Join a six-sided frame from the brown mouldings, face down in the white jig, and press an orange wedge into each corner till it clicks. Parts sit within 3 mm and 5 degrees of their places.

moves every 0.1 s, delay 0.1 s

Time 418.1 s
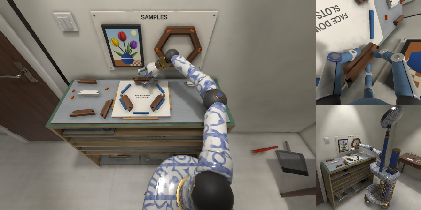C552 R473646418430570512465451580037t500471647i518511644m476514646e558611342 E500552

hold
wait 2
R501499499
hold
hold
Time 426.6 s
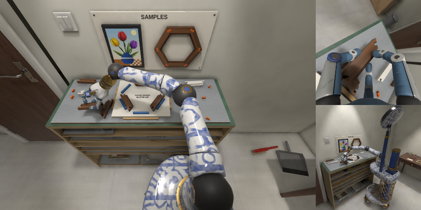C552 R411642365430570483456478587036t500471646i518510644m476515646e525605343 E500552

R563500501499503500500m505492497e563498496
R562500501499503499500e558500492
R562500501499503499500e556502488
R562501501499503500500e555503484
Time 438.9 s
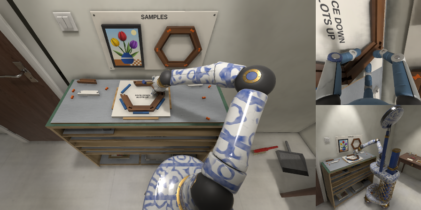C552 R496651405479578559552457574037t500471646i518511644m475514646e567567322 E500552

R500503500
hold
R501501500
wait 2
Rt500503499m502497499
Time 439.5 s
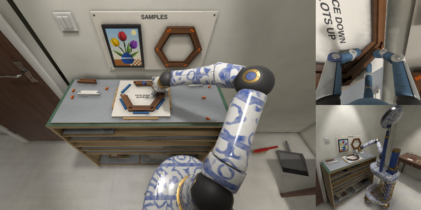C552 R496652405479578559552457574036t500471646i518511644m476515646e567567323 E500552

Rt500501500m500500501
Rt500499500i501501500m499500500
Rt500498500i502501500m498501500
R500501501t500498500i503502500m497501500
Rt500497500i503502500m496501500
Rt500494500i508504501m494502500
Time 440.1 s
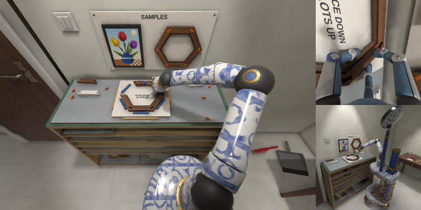C552 R496652406479578559552457574040t500469646i520512644m475516646e567568323 E500552

Rt500493500i508504502m492502501
Ri507504502m492502501
Rt500493501i504502502m492502502
R500497500i503501501
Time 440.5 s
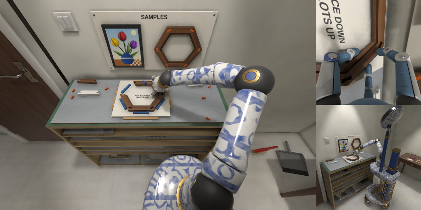C552 R496652406479578559552457574050t500467646i527516646m472518646e567568323 E500552

R500489500m493501502
R500482500t500497501i501501500m495500501e503494494
R500478499t500503500m502499499
R500481500t500504500m504499499
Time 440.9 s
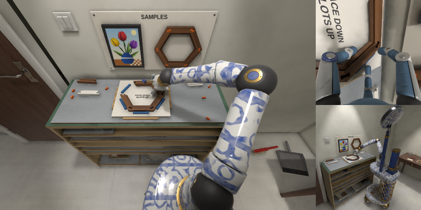C552 R497648406479578559552457574060t500461647i530517646m465519648e567566321 E500552

R499487500m504499499
R500493500
hold
Rm501500500
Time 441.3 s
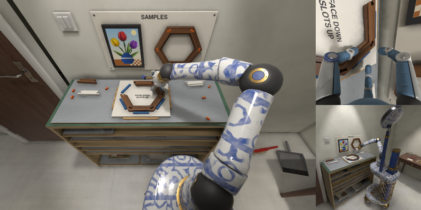C552 R497642405479578559552457574055t500465647i530518646m469518646e567563319 E500552

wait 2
B500501500
B501505500
B501512500
B502519500
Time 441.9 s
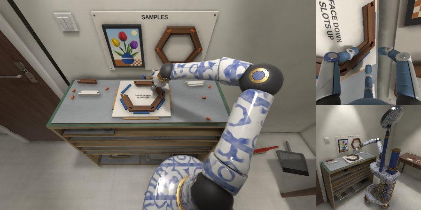C552 R496642405479578559552457574055t500465647i530518646m469518646e568563319 E500552

B503526500
B503531500
B503537500
B504541500
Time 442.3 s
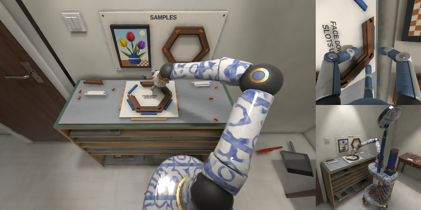C552 R496642405479578559552457574055t500465647i530518646m469518646e569563319 E500552

B505546500
B506550500
B506554500
B506556500
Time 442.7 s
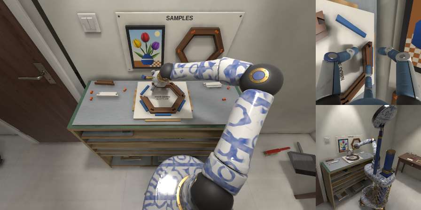C552 R496642405479578559552457574055t500465647i530518646m469518646e570563319 E500552

B506558500
B506560500
B506561500
B506560500
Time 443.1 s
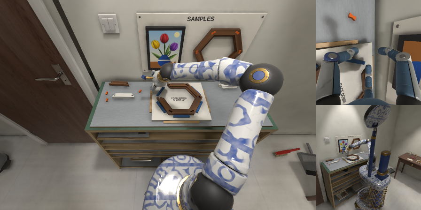C552 R497642405479578559552457574055t500465647i530518646m469518646e571563319 E500552

B506559499
B506557499
B506556500
B505553501
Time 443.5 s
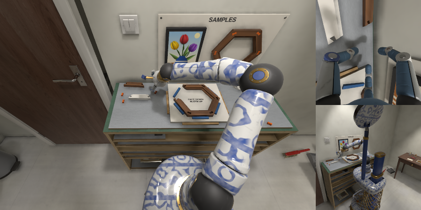C552 R497642405479578559552457574055t500465647i530518646m469518646e571563319 E500552

B505549500
B505544500
B504540500
B503535500
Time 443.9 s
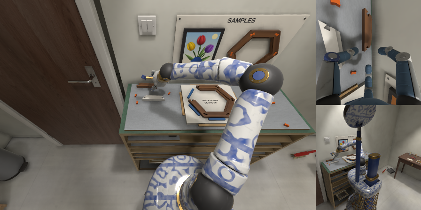C552 R497642405479578559552457574055t500465647i530518646m469518646e570563319 E500552

B503530500
B503524500
B502517500
B501510500
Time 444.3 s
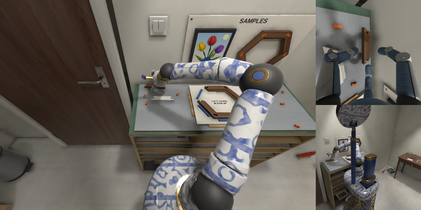C552 R497642405479578559552457574055t500465647i530518646m469518646e569563319 E500552

R501499500
hold
hold
hold
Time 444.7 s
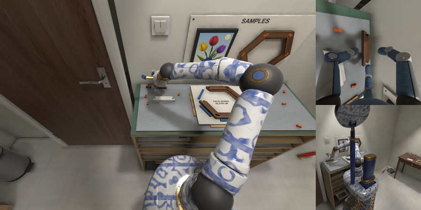C552 R496642406479578559552457574055t500465647i530518646m469518646e567563319 E500552

hold
R501499509495495492500
R501498518488490484500
R499499524482484478500e471530534
R498501523478480476500e456537538
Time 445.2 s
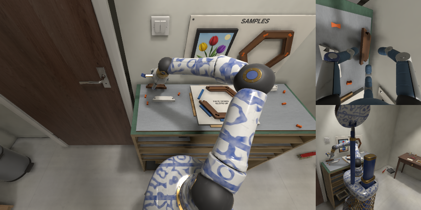C552 R497642409484584551541459581055t500465647i530518646m469518646e564567324 E500552

R498511518480483481500
R499520512486488487500
R501521508494493493500
R500517505499498497500
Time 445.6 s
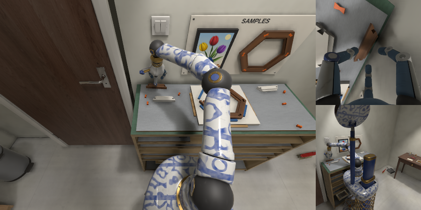C552 R497648416501598521508479597055t500465647i530518646m469518646e545583338 E500552

R500510502
R500505501
hold
hold
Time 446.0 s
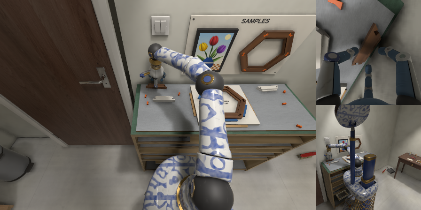C552 R497652417502598521507479597055t500465647i530518646m469518646e544585339 E500552

R500500500
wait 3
R499504501
R499508502
R499511502
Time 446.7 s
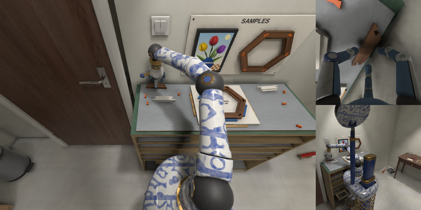C552 R497653418502598522507478597055t500465647i530518646m469518646e544586339 E500552

R500511501
R500508500
R499504499
R499502497
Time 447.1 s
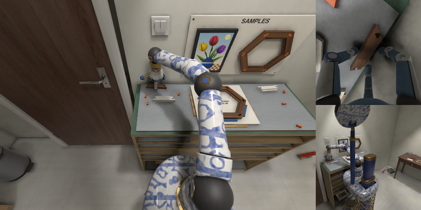C552 R497657418502598522507478597055t500465647i530518646m469518646e544587339 E500552

R500501495
R500500492
R500500489e509497498
R499500487i500499500
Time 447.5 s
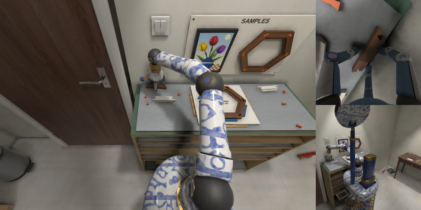C552 R497658416502598522507478597055t500465647i530518646m470518646e545586339 E500552

R500500486
R499500486499500500500m500499500
R500500488
R500500491
